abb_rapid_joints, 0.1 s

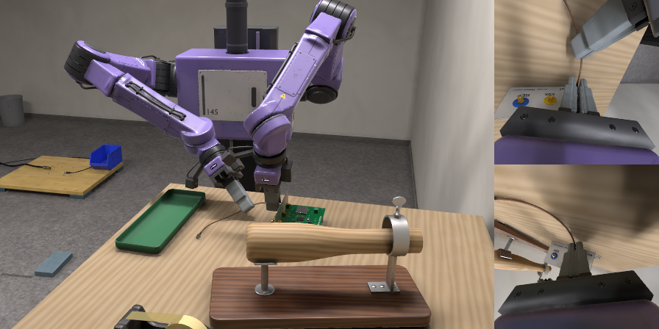R joints 111 20 58 114 34 31 -148, 478 99 30, 43 63 -64, -88 16 -44, 2. L joints 135 7 21 88 6 -83 131, 487 162 45, -31 3 -95, -95 10 31, 8. Torso joints 622. Camera 1479 274 511, -92 -16 -35, -17 99 -1
T_ROB_R: MoveAbsJ [110.9,20.4,58.4,114.1,33.9,31.3,-147.6], vmax, fine, tool0;
T_ROB_R: g_MoveTo 1.7;
T_ROB_L: MoveAbsJ [135.3,7.0,21.3,88.3,5.6,-82.9,131.4], vmax, fine, tool0;
T_ROB_L: g_MoveTo 7.9;
Set_torso [621.8];

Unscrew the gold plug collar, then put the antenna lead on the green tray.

T_ROB_R: MoveAbsJ [111.1,20.5,58.4,114.2,34.1,31.2,-147.6], vmax, fine, tool0;
T_ROB_R: g_MoveTo 2.7;
T_ROB_L: MoveAbsJ [145.0,9.0,20.5,102.8,-7.1,-60.7,128.9], vmax, fine, tool0;
T_ROB_L: g_MoveTo 5.7;
Set_torso [620.7];
